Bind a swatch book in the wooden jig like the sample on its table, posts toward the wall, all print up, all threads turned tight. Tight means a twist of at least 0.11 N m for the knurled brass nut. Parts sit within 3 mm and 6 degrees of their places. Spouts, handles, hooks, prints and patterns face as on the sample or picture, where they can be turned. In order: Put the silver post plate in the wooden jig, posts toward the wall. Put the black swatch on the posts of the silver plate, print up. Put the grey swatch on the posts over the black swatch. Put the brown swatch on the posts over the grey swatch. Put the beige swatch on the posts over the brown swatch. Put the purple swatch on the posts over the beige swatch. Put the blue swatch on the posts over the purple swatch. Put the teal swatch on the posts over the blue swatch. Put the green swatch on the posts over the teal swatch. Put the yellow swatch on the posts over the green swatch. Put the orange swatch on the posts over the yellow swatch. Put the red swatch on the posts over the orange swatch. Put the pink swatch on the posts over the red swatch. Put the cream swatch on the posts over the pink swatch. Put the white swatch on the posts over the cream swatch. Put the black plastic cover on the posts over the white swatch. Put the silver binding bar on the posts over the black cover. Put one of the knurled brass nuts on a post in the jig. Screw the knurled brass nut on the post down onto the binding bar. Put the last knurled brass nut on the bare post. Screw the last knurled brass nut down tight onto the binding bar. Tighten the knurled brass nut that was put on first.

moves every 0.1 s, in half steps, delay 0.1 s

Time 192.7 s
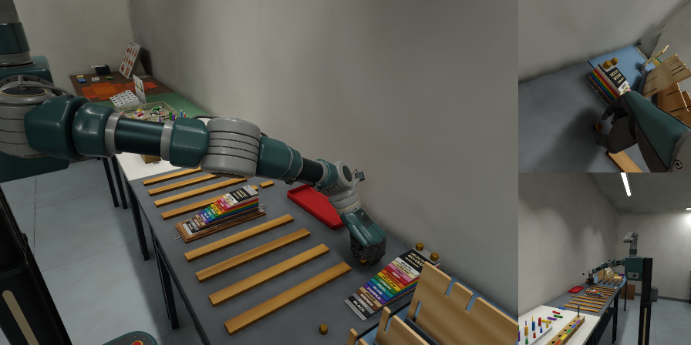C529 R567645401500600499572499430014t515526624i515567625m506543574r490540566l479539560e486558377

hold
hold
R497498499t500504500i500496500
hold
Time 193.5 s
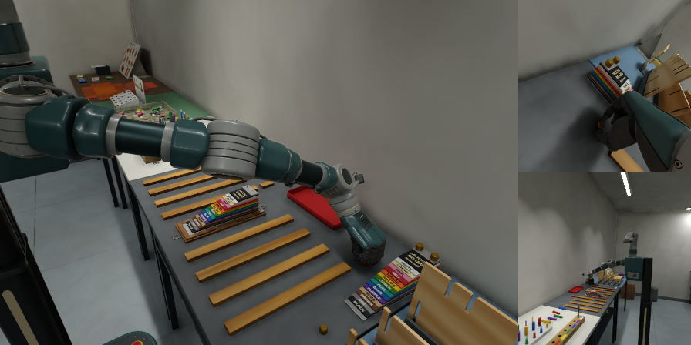C529 R567647401500600498572499431007t515531624i515562625m506543574r490540566l479539560e486559377

Rt500501500i500501500
Rt500503499i500497499r500500499l500500499
Rt501507498i502492498m500500497r500500497l500500497
Rl501500497
Rt500507498i501492498m500500497r500500497
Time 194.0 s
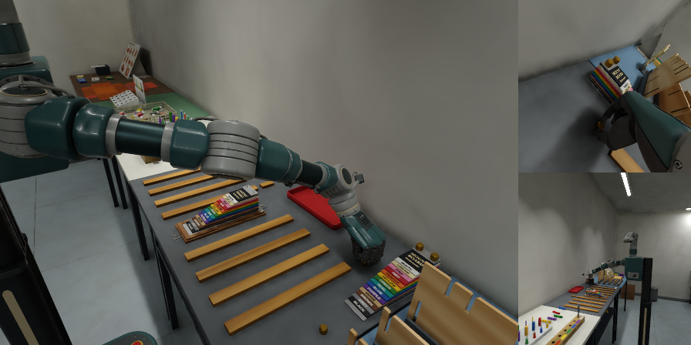C529 R567647401500600498572499431004t515532624i516560625m506543574r490540565l479539559e486559377

Rm500500497r500500497l501501498
Rt501508498m500500497l500500498
Rm500500497r500500497l500500498
Rm500500497r500500497l500500498
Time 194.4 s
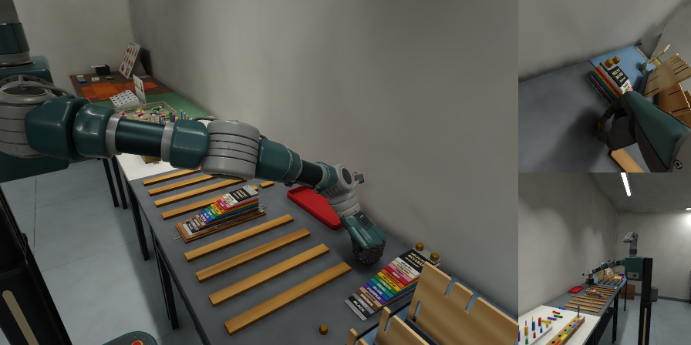C529 R567647401500600498572499431004t515533624i516560625m507543569r491540562l479540555e486559377

hold
Rm500500497r500501497l500501498
R496498501
Rt501507498m500500497r499501498l500501498
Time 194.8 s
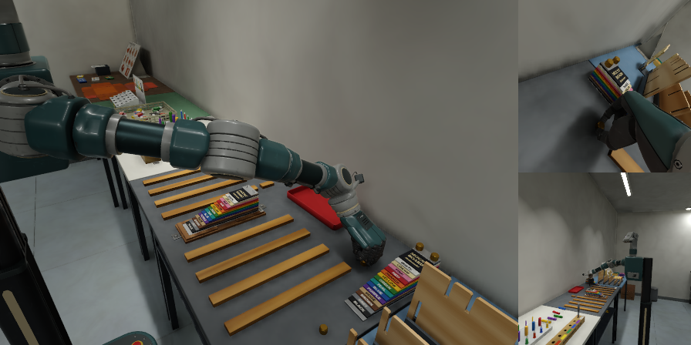C529 R567647401500600498572499431004t515533624i516560625m507544566r491540559l479540553e486559377

hold
hold
R496480501m500501499r500501499l500501499
R496458501
R496430501
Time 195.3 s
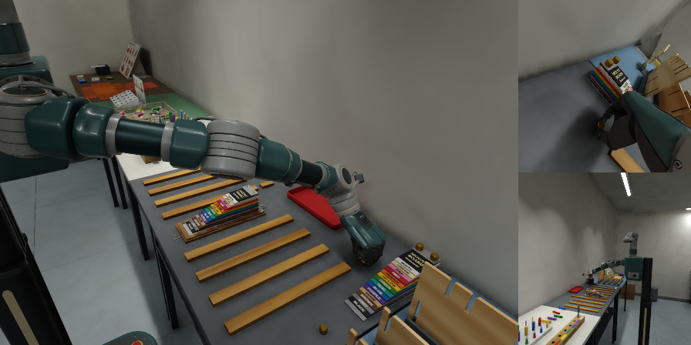C529 R567646401500600498572499431004t515533624i516560625m507544563r490541557l478541551e486559377

R493414500
R484404508500502500500
R469408518500504500500
R445432536500506500500e499452488
